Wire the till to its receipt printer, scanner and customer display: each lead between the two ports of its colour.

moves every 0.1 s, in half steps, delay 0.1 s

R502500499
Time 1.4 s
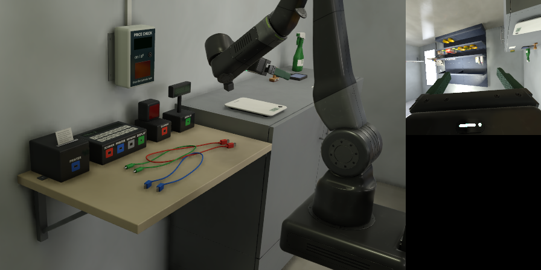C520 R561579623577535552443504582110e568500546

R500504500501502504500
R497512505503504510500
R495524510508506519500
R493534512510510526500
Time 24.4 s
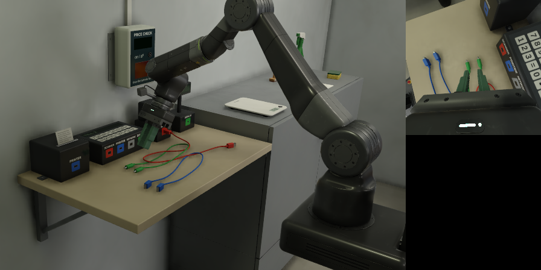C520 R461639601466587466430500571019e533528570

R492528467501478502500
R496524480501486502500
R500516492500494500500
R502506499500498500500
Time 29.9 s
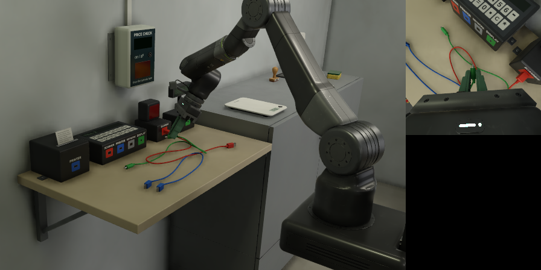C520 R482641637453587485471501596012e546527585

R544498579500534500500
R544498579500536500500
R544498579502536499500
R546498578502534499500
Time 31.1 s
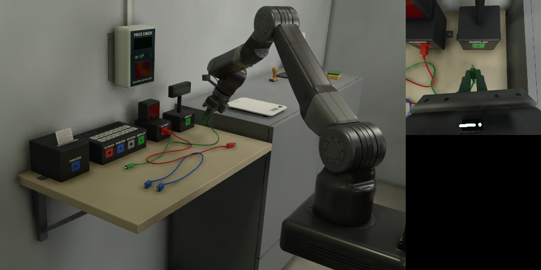C520 R506645690457587522547501588012e555540604

R486512510500508500500
hold
hold
R501496498502500501500
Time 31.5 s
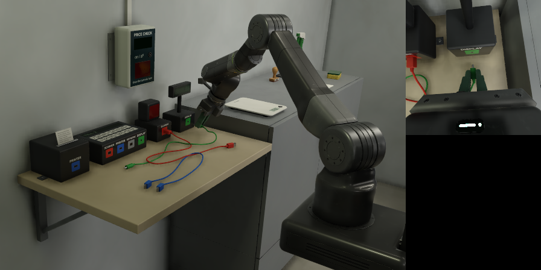C520 R503649694459588525553500585012e552545605

R499498498
R499498498500500500500
hold
hold
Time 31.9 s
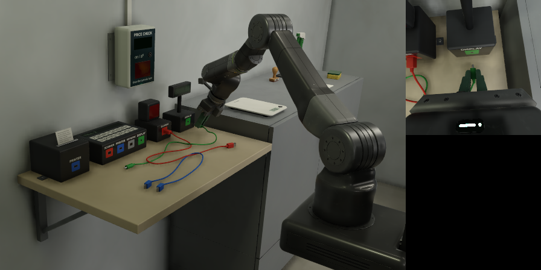C520 R503649694459587526553500585012e552545605

hold
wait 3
R501496496
hold
hold
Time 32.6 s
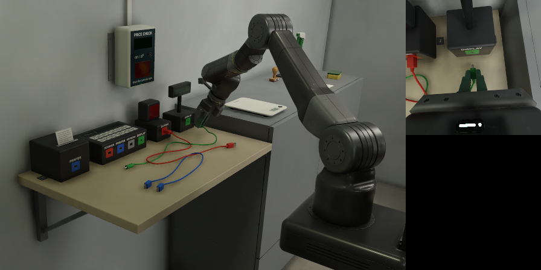C520 R503649694459587526553500585012e552544605

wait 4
R493494504
R484488511500502500500
R481490512
R482496510
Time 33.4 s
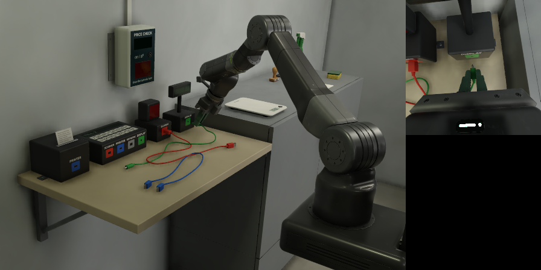C520 R501647696459587526554500584012e551545606

R484498509
R487498506
R490498503
R492498502502500501500
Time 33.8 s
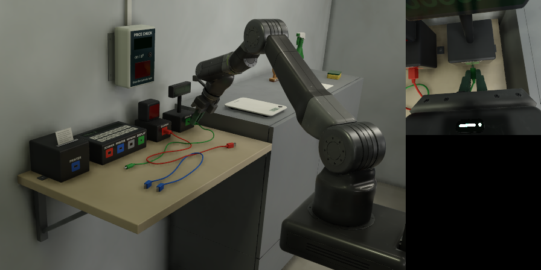C520 R498648698459587526554500584012e549548606

R491498505
R489500505501500502500
hold
hold
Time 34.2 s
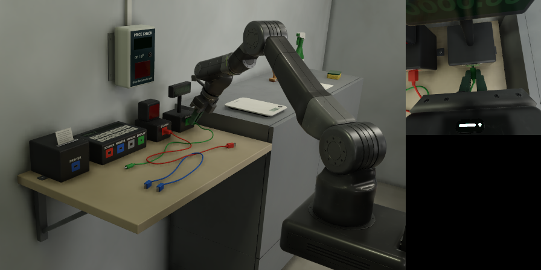C520 R497648698459587526554501584012e549550607

R489500505
R484502509503500503500
R480502510
R477504513
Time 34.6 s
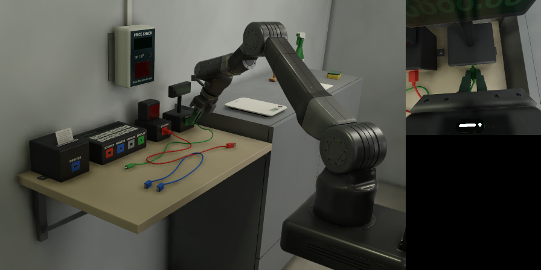C520 R496648699458587526554501584012e548551607

R477504513506500505500
hold
hold
R491502505502500501500
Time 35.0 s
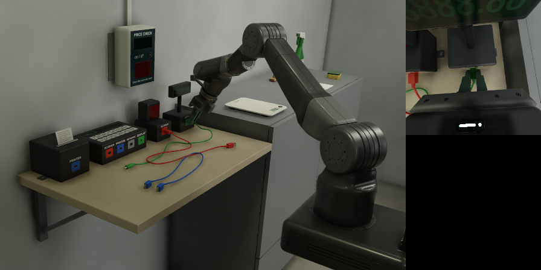C520 R495648699458587526554500584012e548552608

R498500501502500499500
R501498498
R503498495
R503498495500500500500
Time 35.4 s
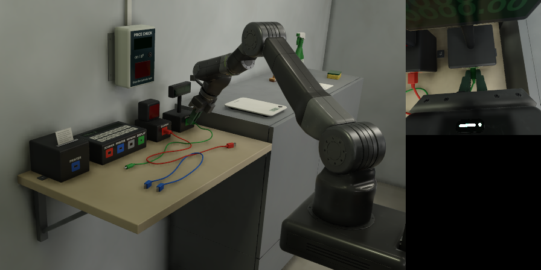C520 R495648699459587526554500584012e548551607

hold
hold
R501498496500500500512
hold
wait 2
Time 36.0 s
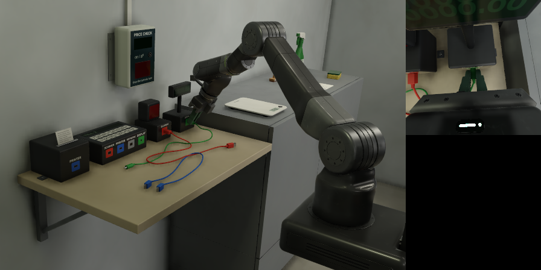C520 R495648699459587527554500584012e548550607

hold
hold
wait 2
R510482491
R517464480
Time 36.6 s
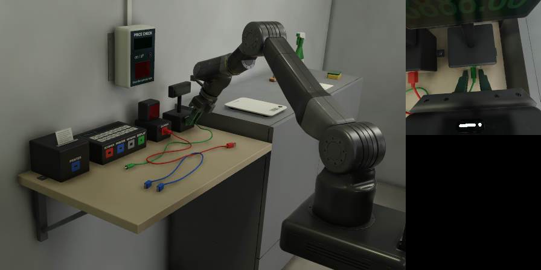C520 R496648699459587526554500584024e548550607

R516452462500496500500
R506454442500488500496
R485468427500478500500
R468484422499470498500
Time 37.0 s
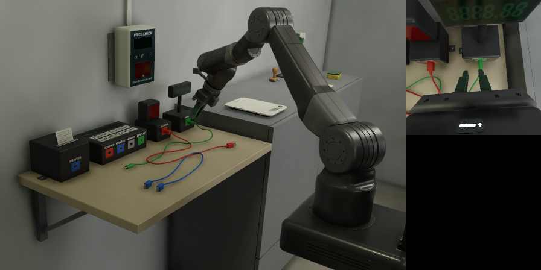C520 R498638689457587524548500587024e551540601

R460496420498466499500
R460498420498466501500
R459498418500464500500
R459498418500464500500
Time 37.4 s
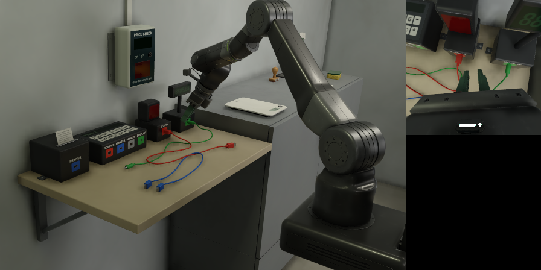C520 R489637672453587512525500597020e549534595

R459500418499466498500
R460500420499466498500
R460500420500464500500
R461498420500464500500
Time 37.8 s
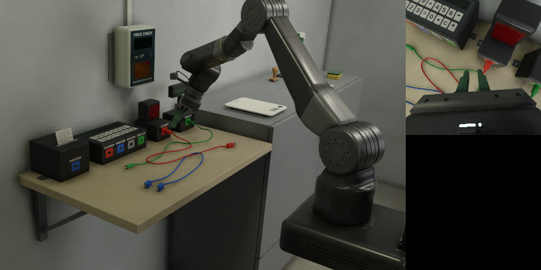C520 R480638657452588501502500600020e545532589

R461498420500466500500
R461498420500466500500
R462500422500464500500
R462500422500464500500
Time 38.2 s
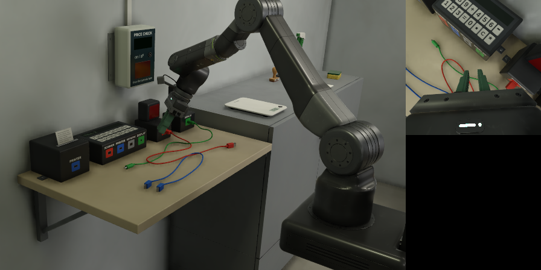C520 R471638640454588489475499597020e540530584

R462500422499466498500
R462498422499466498500
R462498422500464500500
R464500421500464500500
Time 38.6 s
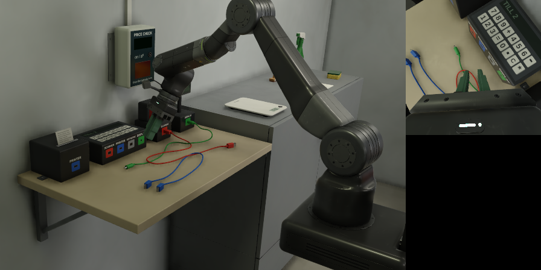C520 R461638621460588475447500585020e535531578

R465506423500466500500
R466514427500468500500
R474524439500472500500
R481530458500478500500
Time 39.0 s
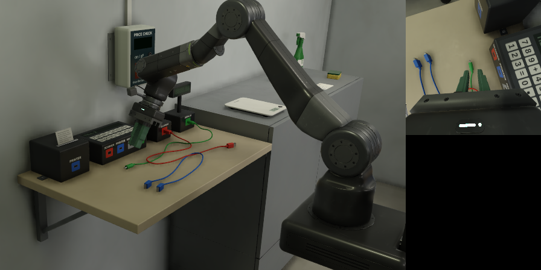C520 R453641604468589466427500568020e528533572

R491526478500486500500
R498518492500492500500
R501506498
hold
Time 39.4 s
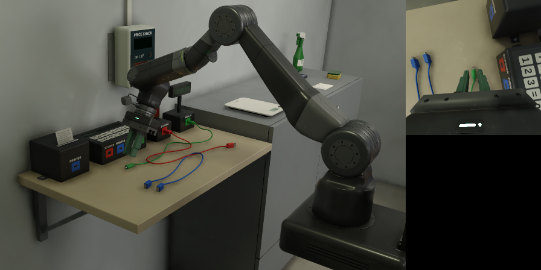C520 R451646600472589463421500561020e523537571

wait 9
R502500501
hold
hold
hold
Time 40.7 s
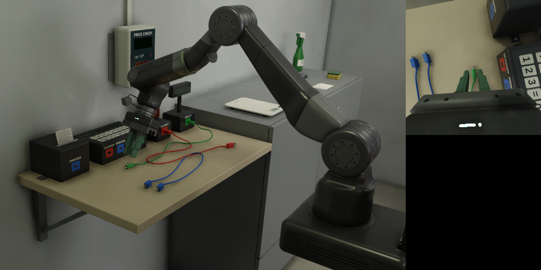C520 R451646600472589463421500561020e523538571

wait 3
R501512498498498501500
R501526498
R502532499
R502528499
R502522499
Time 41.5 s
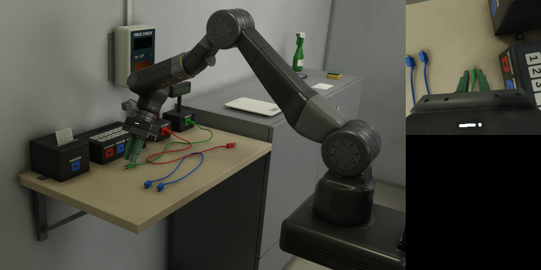C520 R451651600472588462420500560020e522541573

R502514499
R502508499
hold
hold
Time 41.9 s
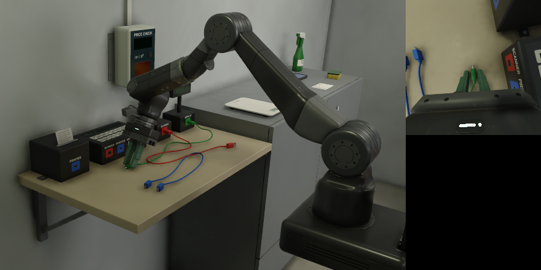C520 R451655600472588462420500560020e520543573

R500500500501500502480
hold
hold
hold
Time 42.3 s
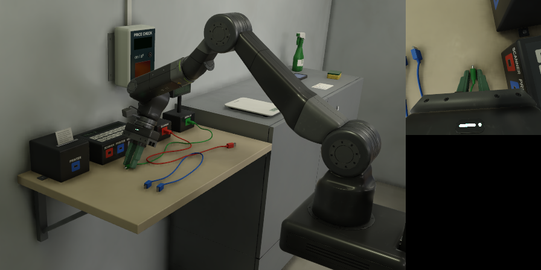C520 R451655600471588463420500560012e520543573

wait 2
R501484498
R502470499
R504464501500508500500
R506464505500516500500
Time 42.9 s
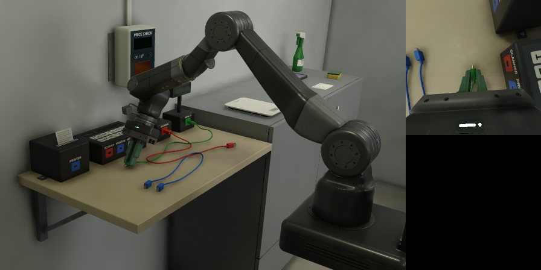C520 R451652600471588463420500560012e521541573

R507464510500526500500
R509466516500534500500
R514470519500538500500
R519476521500538500500
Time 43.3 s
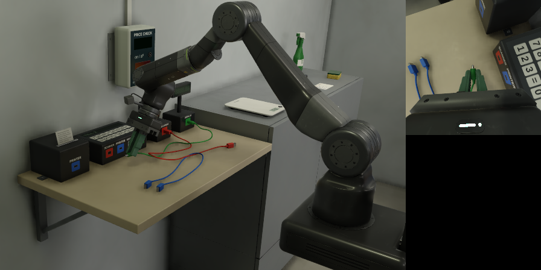C520 R452646602466588467430500572012e526534571

R522482525500538500500
R523488529500538500500
R526494530499538498500
R526496530500538500500
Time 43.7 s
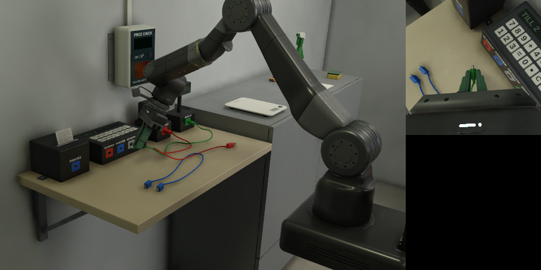C520 R456641607458588478454500589012e532528570

R526498530502538499500
R526498530502538499500
R526500530500538500500
R526502530500538500500
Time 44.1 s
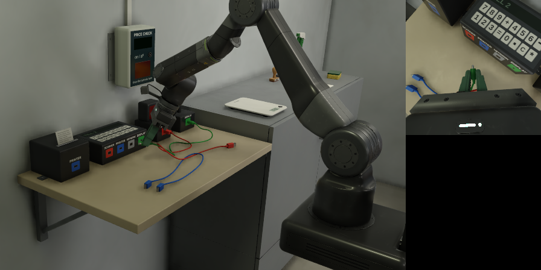C520 R462641615454588493486500599012e536524569

R524502532500538500500
R520504534500538500500
R517508535500538500500
R513514536500538500500
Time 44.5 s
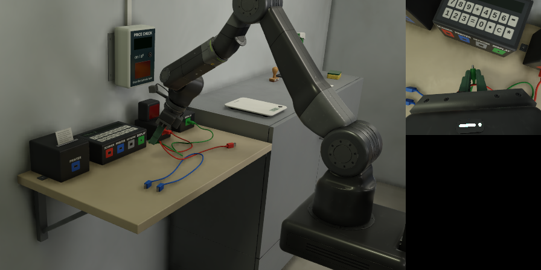C520 R467641622453588507515501599012e538523569

R504516534502538499500
R497518532502536499500
R489520526500530500500
R485520521500522500500
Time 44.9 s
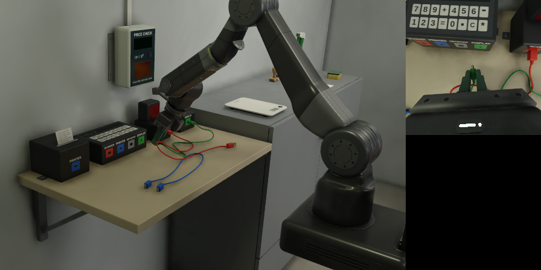C520 R468645629457588518539500592012e535526570

R488514514500514500500
R492508507501508502500
hold
R502500499500502500500
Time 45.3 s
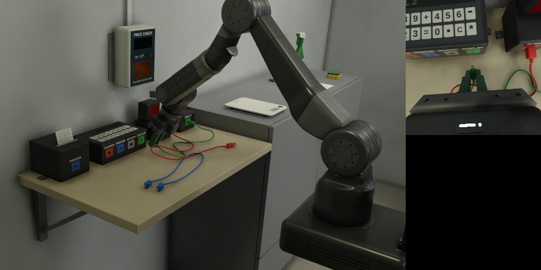C520 R465649634460588524553501585012e531530571

hold
hold
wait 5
R493492506500502500500
R485488513500504500500
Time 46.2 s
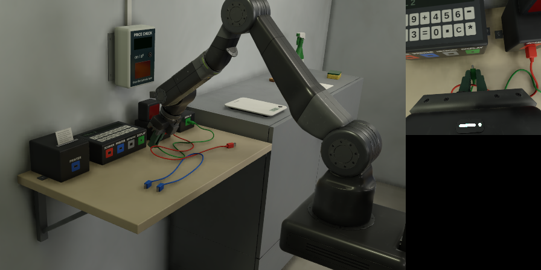C520 R465649634460588525554501584012e531530571

R481492514500504500500
R481496512
R484496509
R490498507
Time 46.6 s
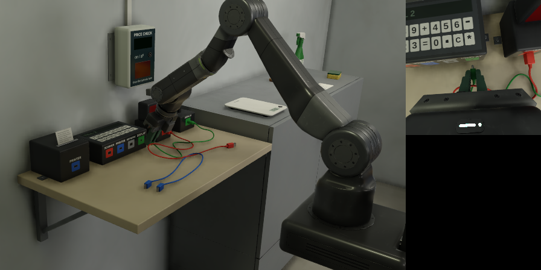C520 R461648637461589525556501583012e529532572

R493498504
R493500504
R491498505502500501500
R491500505
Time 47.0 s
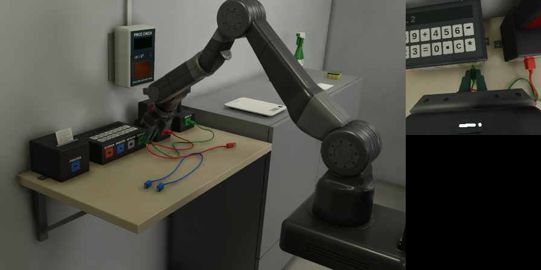C520 R459648638461589525556501583012e528533573

R493500504
R495500504501500502500
hold
hold
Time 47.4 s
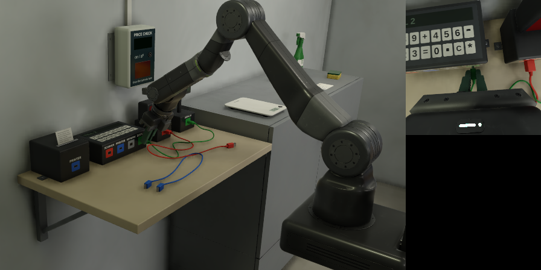C520 R458648639461588526556500583012e528534573

R491500505
R486500508
R482502510503500503500
R481504512504500505500
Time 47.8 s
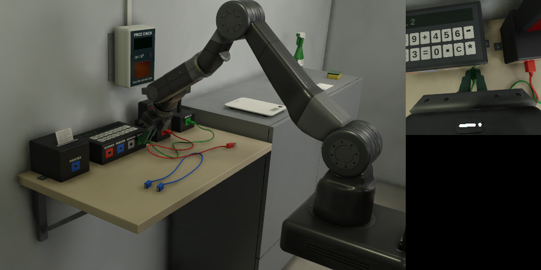C520 R458648639461589526556500583012e527535573

R484504509
hold
hold
R491502505501500502500
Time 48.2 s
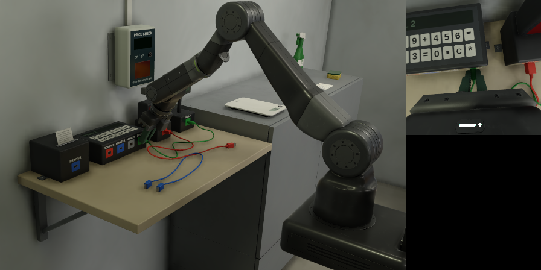C520 R457648640461588526556500583012e527535573

R498500501500500500500
R502498499
R503498497
hold
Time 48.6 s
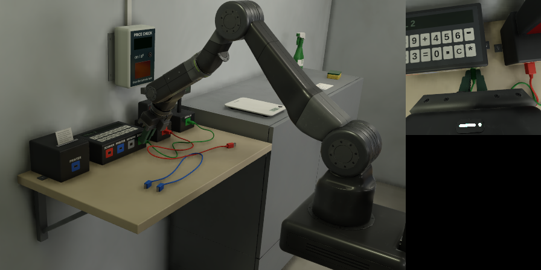C520 R457648640461588526556500583012e527535573

hold
R503498497498500501512
hold
hold
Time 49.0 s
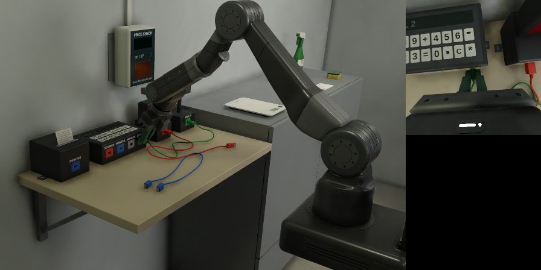C520 R457648640460588526556501583012e527534573

hold
hold
hold
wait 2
R508486493
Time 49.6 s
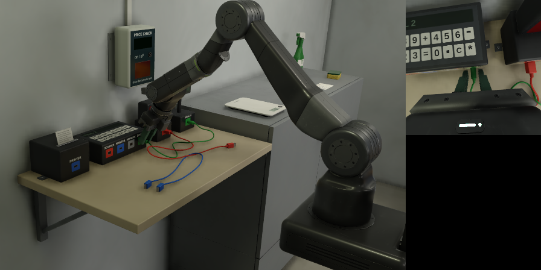C520 R458648639461588525556501583024e528534573

R516472489
R520464482502496499500
R521468473503488497495
R521472467505478496500
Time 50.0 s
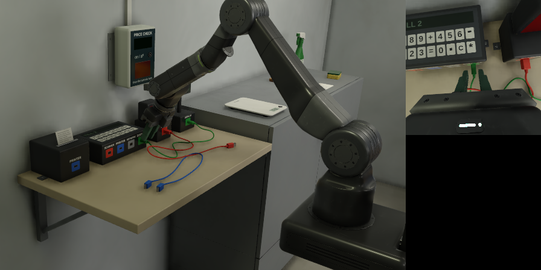C520 R460643637461588525555500584024e531530571

R518476461507470496500
R514482456508466498500
R513490452508464498500
R510496451508464498500
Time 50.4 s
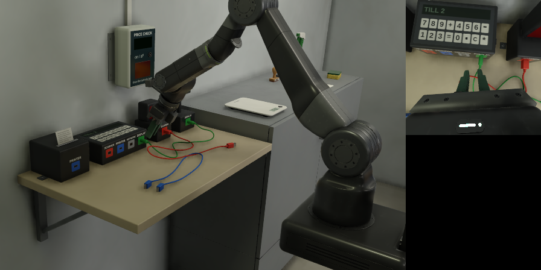C520 R464638629458588521536495593019e535523567

R508498450508464498500
R508500450508464498500
R508500450508464500500
R508502450508462500500
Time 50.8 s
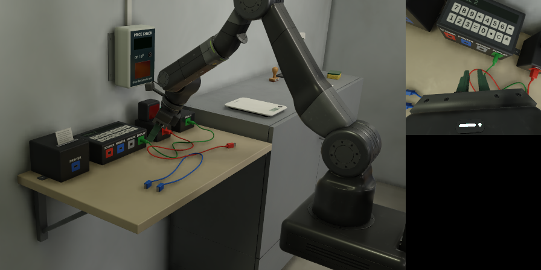C520 R465638618454588515509488599019e538520563

R508500450508462500500
R506500450509464502500
R508500450509464502500
R508500450509464502500
